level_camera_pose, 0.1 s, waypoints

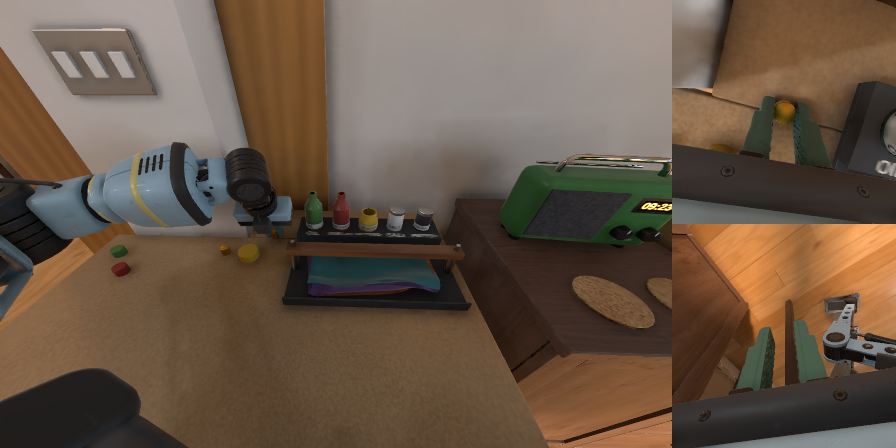R 437 317 -153, 0 100 1, -37 1 -93, 20. L -153 362 431, -2 92 39, 100 1 3, 19. Base. Head 22 38. Camera 379, 0 62 79, 100 0 0
R609579212500600501463501407020 L462590358498592539600501503019 B500500500 E500500

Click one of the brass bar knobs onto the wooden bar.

L462587356498592539600501503000 E499500
